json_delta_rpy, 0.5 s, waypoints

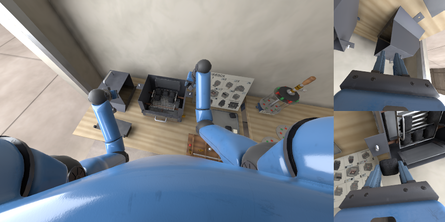R 623 -201 299, 31 8 -95, 30 94 18, 48. L 555 316 316, 63 11 -77, -17 99 0, 26. Base. Camera 95 -4 905, 48 -3 -88, -6 -100 0

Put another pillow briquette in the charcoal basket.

{"right": {"position": {"x": -20.1, "y": 172.6, "z": -8.7}, "rotation": {"roll": 5.8, "pitch": 7.6, "yaw": 3.6}, "grip": 0.47}, "left": {"position": {"x": -0.1, "y": 0.1, "z": 0.1}}, "base": {"forward": -0.1, "left": 0.0, "turn_left": 0.0}}
